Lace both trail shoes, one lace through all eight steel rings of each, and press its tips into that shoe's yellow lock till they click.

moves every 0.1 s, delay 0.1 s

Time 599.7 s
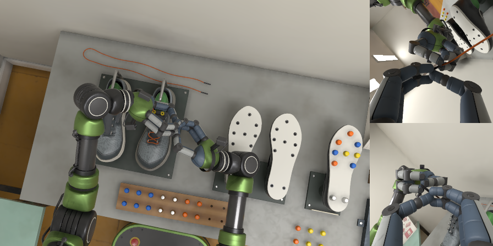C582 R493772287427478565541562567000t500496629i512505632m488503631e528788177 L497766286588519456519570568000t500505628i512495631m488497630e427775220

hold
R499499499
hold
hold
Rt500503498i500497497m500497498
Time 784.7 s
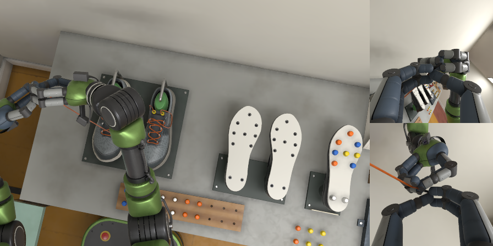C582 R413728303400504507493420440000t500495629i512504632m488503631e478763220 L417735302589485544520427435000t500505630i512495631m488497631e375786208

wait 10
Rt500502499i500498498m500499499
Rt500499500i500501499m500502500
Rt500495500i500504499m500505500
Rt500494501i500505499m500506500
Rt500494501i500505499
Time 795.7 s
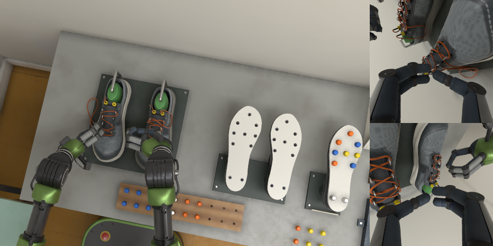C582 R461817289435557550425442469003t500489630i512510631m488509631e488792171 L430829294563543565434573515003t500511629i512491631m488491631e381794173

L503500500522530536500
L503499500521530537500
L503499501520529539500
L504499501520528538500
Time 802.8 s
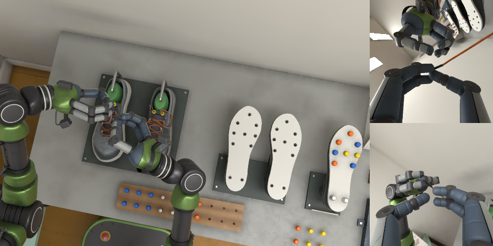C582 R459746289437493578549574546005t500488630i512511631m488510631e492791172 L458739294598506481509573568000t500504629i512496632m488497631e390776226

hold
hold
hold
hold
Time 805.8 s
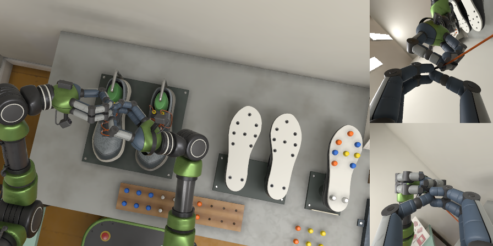C582 R454746294421479558533565568000t500495629i512506631m488503630e494785190 L458739294598506481509573568000t500504629i512496632m488497631e390776226

hold
hold
hold
hold
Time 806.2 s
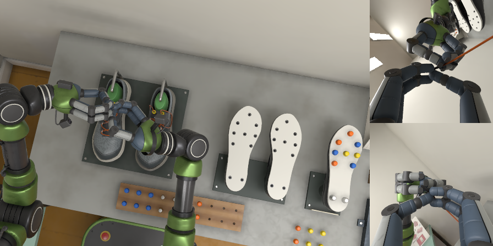C582 R454746294421479558533565568000t500495629i512506631m488503630e494785190 L458739294598506481509573568000t500504629i512496632m488497631e390776226

hold
hold
hold
hold
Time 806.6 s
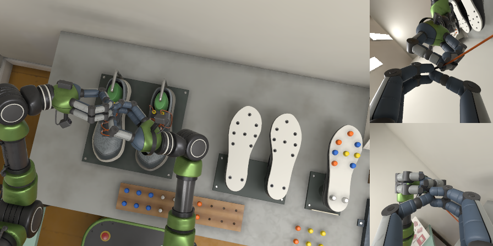C582 R454746294421479558533565568000t500495629i512506631m488503630e494785190 L458739294598506481509573568000t500504629i512496632m488497631e390776226

hold
hold
hold
hold
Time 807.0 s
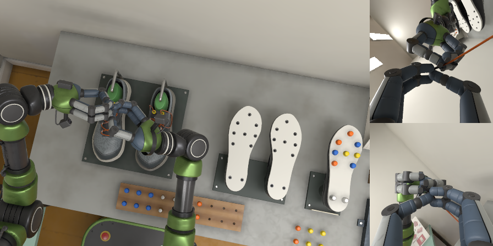C582 R454746294421479558533565568000t500495629i512506631m488503630e494785190 L458739294598506481509573568000t500504629i512496632m488497631e390776226

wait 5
Lt500498499i500503498m500502499
Lt500501499i500500498m500499499
Lt500505500i500496499m500495500
Lt500506500i500495499m500494500
Lt500506501i500494499
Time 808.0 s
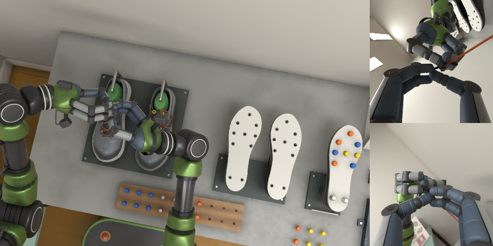C582 R454746294421479558533565568000t500495629i512505631m488503630e494785190 L458739294598506481509573568000t500506629i512494631m488494630e390776226

hold
Lt500503501i500498500
hold
Li500501500
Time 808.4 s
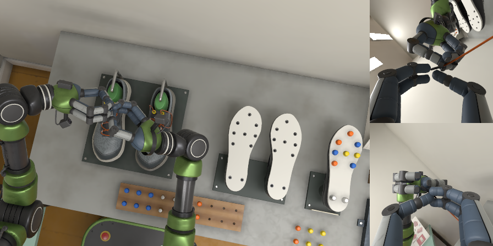C582 R454746294421479558533565568000t500496629i512505631m488503630e494785190 L458739294598506481509572568003t500510629i512490630m488491631e390776226

Lt500502501
R503500498500500499500 L495500500
R508504498499501497500 L486499502
R512510504498502491500 L476501504501498501500
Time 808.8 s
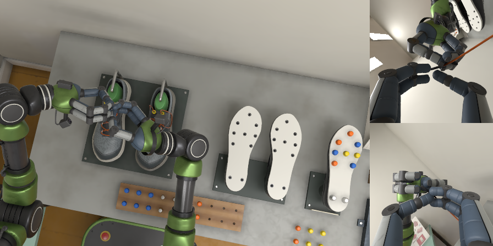C582 R455746294421480558533565568000t500496629i512505631m488503630e494785189 L457739295598506481509573568004t500512630i512491630m488491631e389776226

R511519517495504482500 L466506505502495503500t500499500
R508527528493505475500 L460515506503490507500
R505537531490506470500 L455525507504485510500
R503545526488506467500 L454534508503483513500
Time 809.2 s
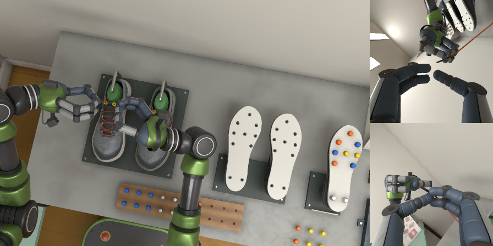C582 R458753301421499562549560563000t500496629i512505631m488503630e496782195 L446742297599511488500571570003t500511630i512491630m488491631e384778223

R503551518486506466500 L458543508501484515500
R502554512485505466500 L464550508498486517500
R501557509484505466500 L472556508495488518500
R500558508484505466500 L477559508493490518500
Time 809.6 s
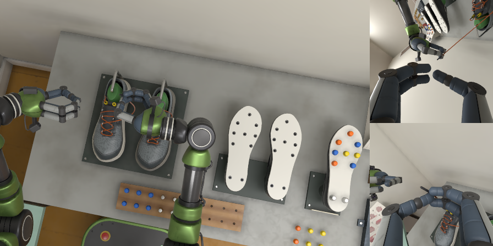C582 R459772307433539563574543551000t500496629i512505631m488503630e496780199 L432758300596529506475569568003t500511630i512491630m488491631e381783216

R500560508484505466500 L480561508491492518500
R500559507484505467500 L481562508491492518500
R499559505485505467500 L482561508491492519500
R497557500486505466500 L482561508491492518500
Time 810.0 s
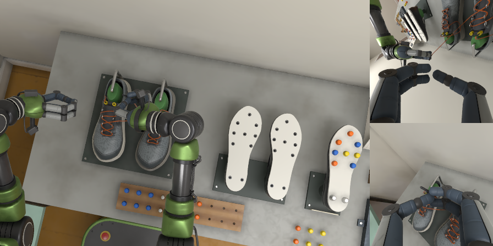C582 R459794311459572556589519541000t500496629i512505631m488503630e492778203 L424780304586549512454568557003t500511630i512491630m488491631e382785212

R495556493487504465500 L483558508491492518500
R493553483489503464500 L484554507492493516500
R490551472491502464500 L486547506493494515500
R486547466493501467500 L488540505494495512500
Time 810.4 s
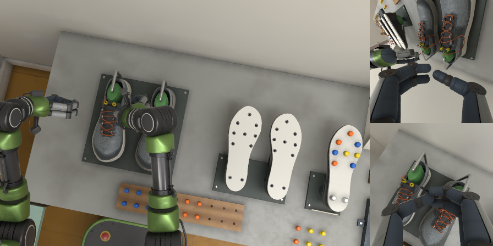C582 R458814308495589546592486537000t500496629i512505631m488503630e483778202 L418800307574566512437563545003t500511630i512491630m488491631e383785212

R482543470495500473500 L491531504496495510500
R480539479497500481500 L493522503497496507500
R480532490498500489500 L497512501
R484523497 L499505500499499502500
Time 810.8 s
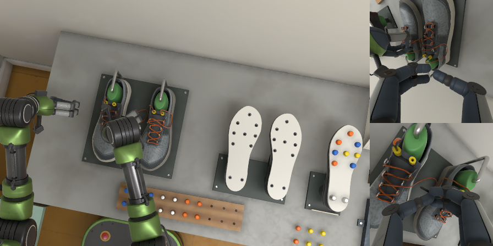C582 R453829298522588541584461538000t500496629i512505631m488503630e476780198 L414811308566574512428558538003t500511630i512491630m488491631e384785212

hold
hold
hold
R500499498
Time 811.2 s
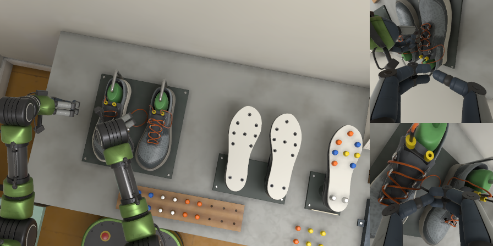C582 R450833298525588541583459538000t500496629i512505631m488503630e475779199 L414812308565575512427557538003t500511630i512491630m488491631e384785212

hold
hold
hold
R500499500
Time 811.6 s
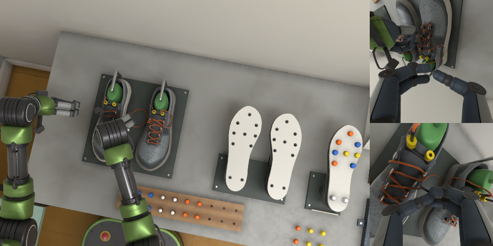C582 R450833298525588541583459538000t500496629i512505631m488503630e475779199 L414812308565575512427557538003t500511630i512491630m488491631e384785212

R499500500501500501500
R497500501
R495500500
R494499500
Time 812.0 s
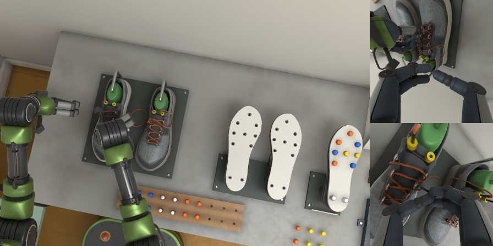C582 R449834299524588541584460537000t500496629i512505631m488503630e475779199 L414812308565575512427557538003t500511630i512491630m488491631e384785212

R494499500
hold
hold
R500499499
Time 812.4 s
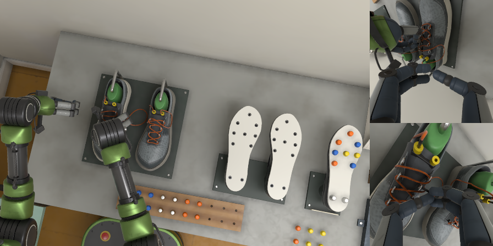C582 R447834299524588541584460537000t500496629i512505631m488503630e474779199 L414812308565575512427557538003t500511630i512491630m488491631e384785212

hold
hold
R499500499501500506500
R497501500503499512500
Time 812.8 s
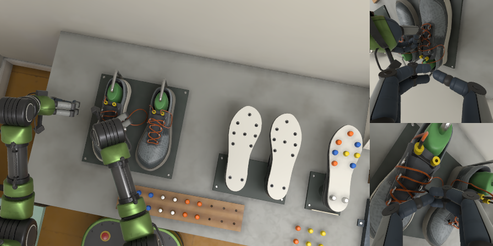C582 R447834299524588541584460537000t500496629i512505631m488503630e474779199 L414812308565575512427557538003t500511630i512491630m488491631e384785212

R496502500504499517500
R495502500505498518500
R495501500506498519500
R495500500506498518500
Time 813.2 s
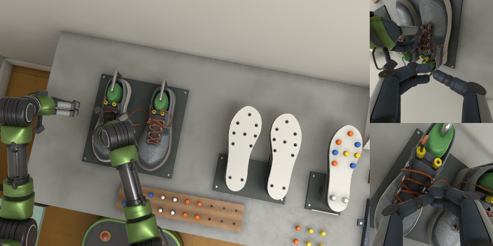C582 R445835299506589545589475537000t500496629i512505631m488503630e478782196 L414812308565575512427557538003t500511630i512491630m488491631e384785212

R497499500505499513500
hold
Rt500500499i500499498m500500499
Rt500496500i500502499m500503500
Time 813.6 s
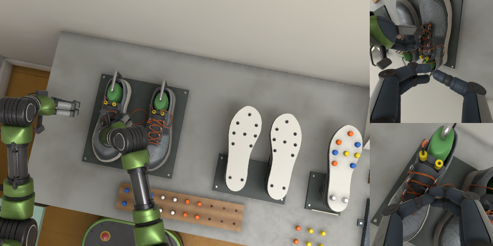C582 R443835300493587549592486538000t500496629i512505631m488503630e480783194 L414812308565575512427557538003t500511630i512491630m488491631e384785212

Rt500494501i500504499m500506500
Rt500493502i500505500
Rt500493502
Rt500493502i500502500
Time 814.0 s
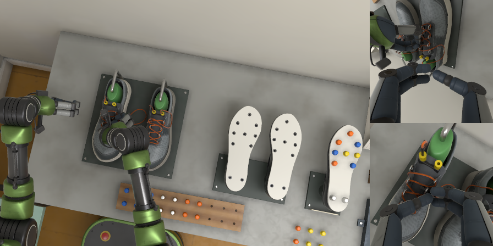C582 R444834300493587550592486538000t500493628i512509630m488508630e480783194 L415812308565575512427557538003t500511630i512491630m488491631e384785212

hold
Rt500494503
R498500500t500494503
hold
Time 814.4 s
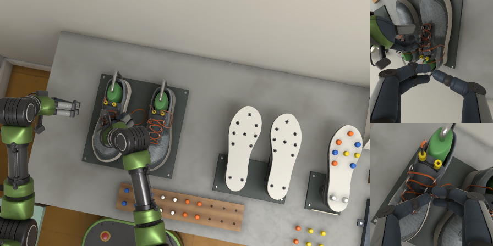C582 R444834299493587550592486538002t500490628i512510630m488509630e480783193 L415812308565575512427557538003t500511630i512491630m488491631e384785212

R498496498t500495504
R499493496
R500489494
R501489493
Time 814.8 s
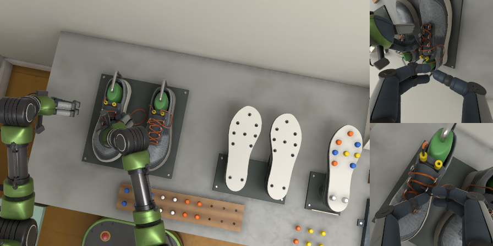C582 R443833299493586550592486538007t500486631i512510630m488509630e480784193 L414812308565575512427557538003t500511630i512491630m488491631e384785212

R501492494t500503499
Rt500504498
hold
hold
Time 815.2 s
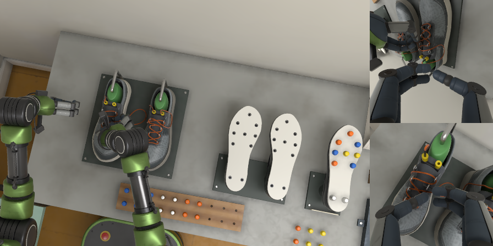C582 R443831298493587550592486538005t500488631i512510630m488509630e480784192 L414812308565575512427557538003t500511630i512491630m488491631e384785212

hold
hold
R501490494
R501483489503498498500
R500482488513491489500
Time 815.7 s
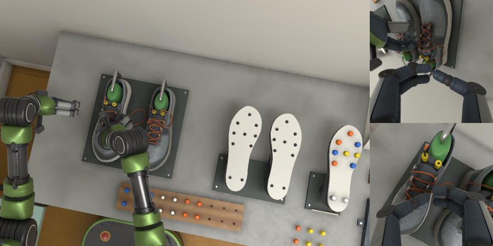C582 R444829297493587550592486538004t500489630i512510630m488509630e481785190 L414812308565575512427557538003t500511630i512491630m488491631e384785212

R499489490523482480500
R497496494529475472500
R498500497529472469500
R497501499528471467500
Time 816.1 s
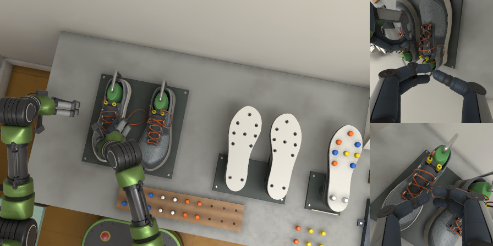C582 R443825295499572570575455548004t500489630i512510630m488509630e480789180 L414812308565575512427557538003t500511630i512491630m488491631e384785212

R498502500526471466500
R498502500523470464500
R499502500521469463500
R498502500519469462500
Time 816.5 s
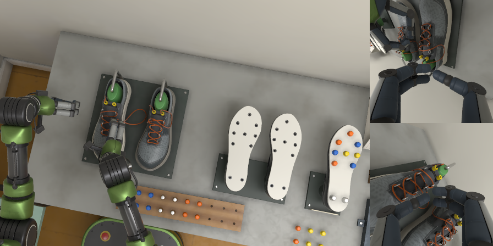C582 R442826295495548588531418547004t500489630i512510630m488509630e480791173 L414812308565575512427557538003t500511630i512491630m488491631e384785212

R499502500517469461500
R499501501515470460500
R499501501514470459500
R499501501512470459500
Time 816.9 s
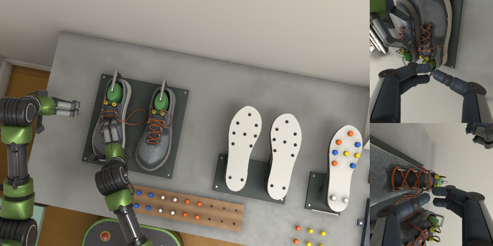C582 R442826296480535592475408530004t500489630i512510630m488509630e481791170 L414812308565575512427557538003t500511630i512491630m488491631e384785212

R499501501511471458500
R499500501509472457500
R499500501508472456500
R498499501507473456500
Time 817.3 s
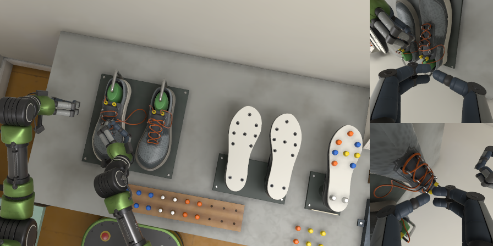C582 R441827297466536587428431501004t500489630i512510630m488509630e481792169 L414812308565575512427557538003t500511630i512491630m488491631e384785212

R498499502506474456500
R498499502505475455500
R498499502505476455500
R497501504504480460500
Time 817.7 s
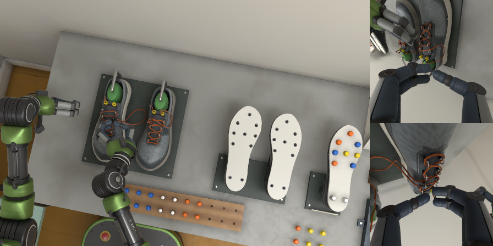C582 R440827298462550578407477470004t500489630i512510630m488509630e480791170 L414812308565575512427557538003t500511630i512491630m488491631e384785212

R496503505502485468500
R497503504501491480500
hold
R500500500
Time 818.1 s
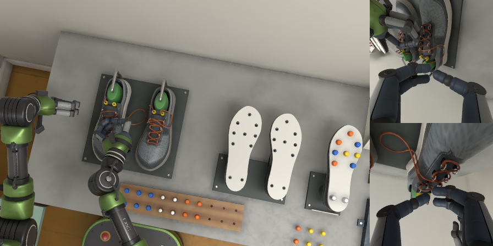C582 R439828299469560574412511454004t500489630i512510630m488509630e478791172 L414812308565575512427557538003t500511630i512491630m488491631e384785212

hold
hold
R500503502497501499500
R499507505494502497500
R497508508494502497500
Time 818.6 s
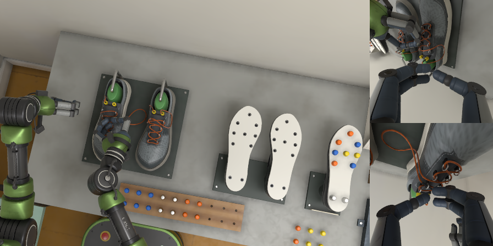C582 R439829300470561573412512454004t500489630i512510630m488509630e478790174 L414812308565575512427557538003t500511630i512491630m488491631e384785212

R497508508
hold
R500503501
hold
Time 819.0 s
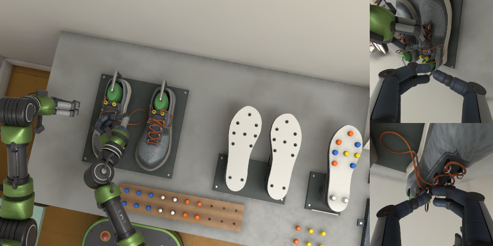C582 R438831302472565571412512454003t500490629i512510630m488509630e476789177 L414812308565575512427557538003t500511630i512491630m488491631e384784212

Rt500504500i500496500m500496500
Rt500505500i500495500m500495500
hold
Rt500505500i500495500m500495500
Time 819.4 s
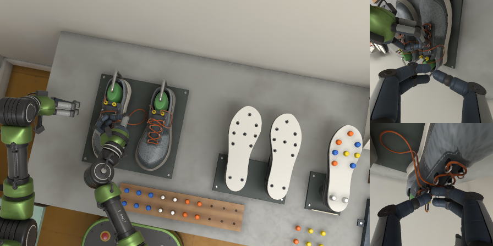C582 R438831302472565571412512454000t500492629i512507631m488506631e476789177 L414812308565575512427557538003t500511630i512491630m488491631e384784212

R500502498t500505500i500501500m500495500
Rt500503500i500501500m500498500
Rt500502499i500497499m500498499
Rt500504497i500494498m500496497
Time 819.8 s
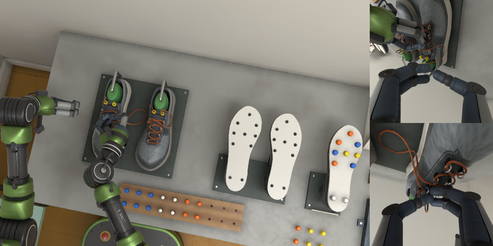C582 R438831303472565571412512454000t500495630i512507631m488504632e476789178 L414812308565575512427557538003t500511630i512491630m488491631e384784212

hold
hold
R499500499
R498499499
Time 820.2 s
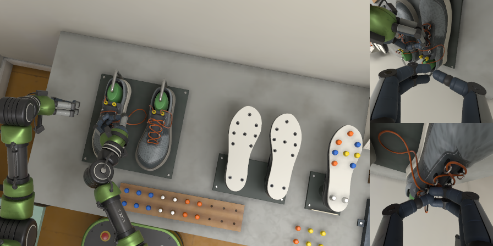C582 R438832302472565571412512454000t500496629i512504631m488503631e475789178 L414812308565575512427557538003t500511630i512491630m488491631e384785212

R497499499500500500500
R496498500i500497498
Rm500497499
Rt500501499i500498498m500498499
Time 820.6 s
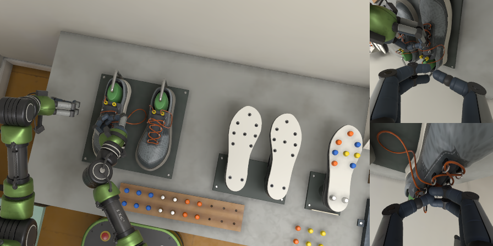C582 R437831302473565571412512454000t500496629i512504631m488503631e475789178 L414812308565575512427557538003t500511630i512491630m488491631e384785212

hold
Rt500502499
hold
R499499499500499500500 L499498499500499499500t500501500i500499501m500499500
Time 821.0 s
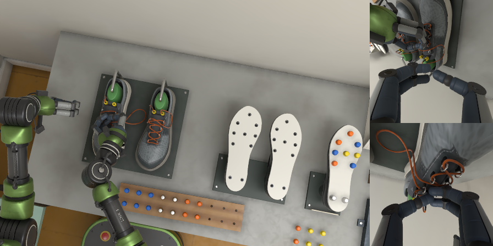C582 R436831303472565570412512454000t500496629i512504631m488503631e475789178 L414812308565575512427557538003t500511630i512491630m488491631e384785212

R496498498502494503500 L493494500497490490500
R491496497504488506500 L485489501493481480500i500499500
R486492495504489510500 L478486502490474472500
R483487494504493515500 L477484502490471469500
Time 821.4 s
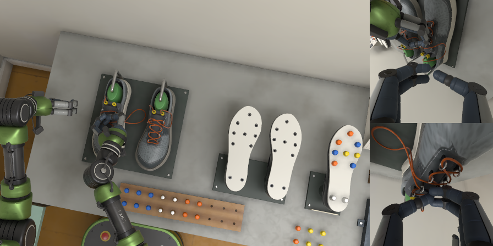C582 R434831302464563569416510447000t500496629i512504631m488503631e477790176 L412810309573566518432568525005t500512630i512490631m488490631e380785211

R485483495503497521500 L477484502490470468500
R489482496503499527500 L478484501489470468500
R491478498503499530500 L479483500488471468500
R492473500503500531500 L481483499488472468500
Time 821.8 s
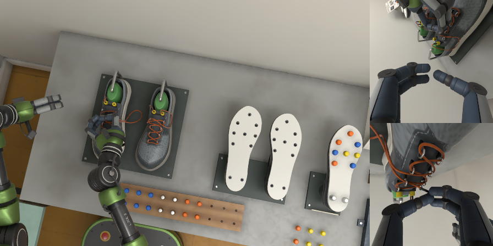C582 R428825301447549569418490444000t500496629i512505631m488503631e479791173 L404804310583539540459591496005t500512630i512490630m488490631e375788205

R494469500503499531500 L483482498487473468500
R495465500502498531500 L485482496486474467500
R499460500500496531500 L488481494485475466500
R501456501498493530500 L490480492485476466500
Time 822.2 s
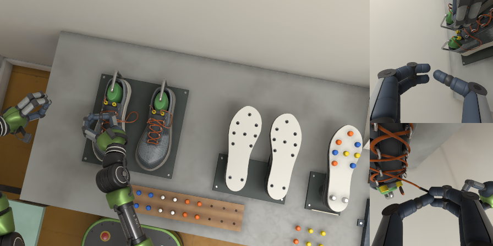C582 R426814301432525569427462443000t500496629i512505631m488503631e481791171 L398797310577516562501597474005t500512630i512490630m488490631e374790197

R505453502495489527500 L493479490484478465500
R505451503494484523500 L495478488483480465500
R502449504492479517500 L498478486482482464500
R497448504492474511500 L500477484481484463500
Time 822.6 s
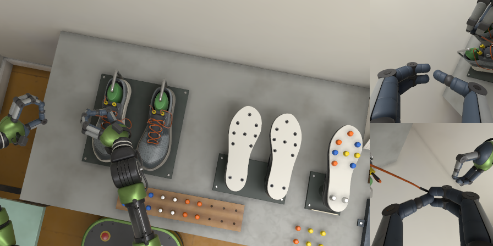C582 R427798302419506558450439438000t500496629i512505631m488503631e483790176 L395790307561500579547580463005t500512630i512490630m488490631e376792187

R491447503491471505500 L502476482481487462500
R487448502491470501500 L504475481480490462500
R484449501490469499500i500497498 L505475480479495462500
R483449501490470498500 L505475479478498462500
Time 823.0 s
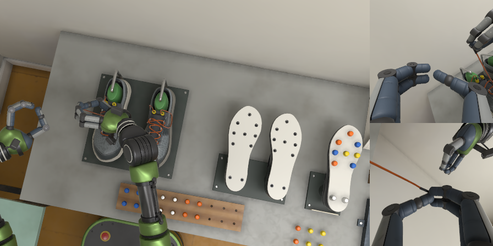C582 R423781303404506529476430433000t500496629i512505631m488503631e483783194 L395782302546496589582541459005t500512630i512490630m488490631e379794177

R482447501490471497500t500503499m500497499 L505475479478502462500
R482446501491473497500 L505474479477504462500
R483448501493478498500m500497498 L505474480477507463500
R485454500495484499500t500502499m500498499 L505474480477509463500
